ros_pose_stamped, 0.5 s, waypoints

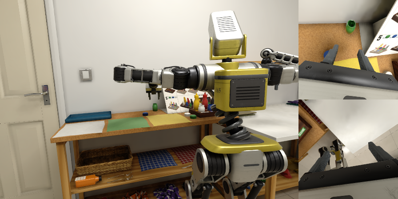R 260 -360 192, 0 0 -100, -26 -97 0, 110. L 498 316 131, 60 -6 -80, -9 -100 0, 56. Base. Camera -730 395 301, 99 -3 -15, -4 -100 -4
right_pose: {position: {x: 0.2595, y: -0.3599, z: 0.1925}, orientation: {x: -0.992, y: 0.129, z: -0.001, w: 0.001}}
right_gripper: {position: 0.1100}
left_pose: {position: {x: 0.4977, y: 0.3164, z: 0.1306}, orientation: {x: 0.947, y: -0.043, z: 0.319, w: 0.016}}
left_gripper: {position: 0.0555}
base: {forward: 0.0000, left: 0.0000, turn_left: 0.000}

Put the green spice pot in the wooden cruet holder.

right_pose: {position: {x: 0.2597, y: -0.3600, z: 0.1923}, orientation: {x: -0.992, y: 0.129, z: -0.001, w: 0.001}}
left_pose: {position: {x: 0.6079, y: 0.3082, z: 0.0638}, orientation: {x: 0.934, y: -0.103, z: 0.340, w: 0.038}}
